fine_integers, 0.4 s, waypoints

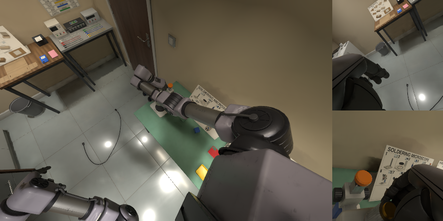R 508 -468 324, 0 -2 -100, -84 -55 2, 27, tips 15 26 124, 22 69 126, 5 67 125, -12 62 121, -31 63 109. L 565 261 487, 0 0 -100, -100 0 0, 96, tips 15 12 123, 26 -105 124, 5 -106 125, -16 -106 122, -40 -102 103. Base. Head -57 66. Camera 192 -51 1057, 22 -35 -91, -84 -54 0
50827,-46802,32421,27459,-14795,140,2661,1451,2640,12409,2240,6859,12568,500,6743,12459,-1208,6167,12121,-3141,6296,10882,56544,26144,48652,-22208,22213,-20,9600,1501,1199,12308,2592,-10544,12443,500,-10621,12530,-1612,-10634,12168,-3973,-10203,10318,0,0,0,-10030,11454

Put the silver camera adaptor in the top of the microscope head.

50801,-46921,32421,27925,-14240,34,2854,1451,2533,12409,2240,6966,12570,500,6848,12463,-1226,6209,12124,-3140,6334,10882,56552,26191,48638,-22209,22215,-16,9600,1500,1199,12308,2592,-10544,12443,500,-10621,12530,-1612,-10634,12168,-3973,-10203,10318,6,7,0,-10027,11454
